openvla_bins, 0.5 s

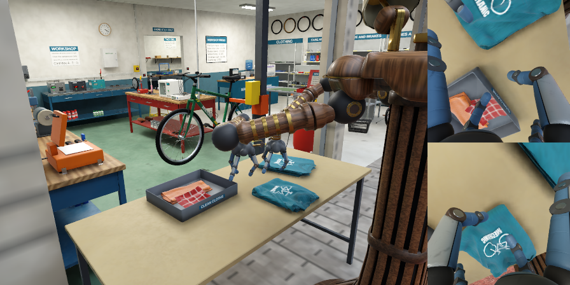R 380 151 1773, 4 96 28, 78 14 -61, 62, tips 0 -45 179, 144 0 159, 0 37 178, -147 0 157. L 161 160 1558, 5 96 27, 85 10 -52, 60, tips 0 40 179, 146 0 158, 0 -40 179, -144 0 160. Base. Camera 789, -3 -96 -29

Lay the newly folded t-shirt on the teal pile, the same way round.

127 130 135 125 126 125 79 128 130 128 129 128 127 128 129 128 129 128 129 142 135 156 125 126 125 78 128 128 128 128 128 128 128 128 128 128 128 128 128 128 128
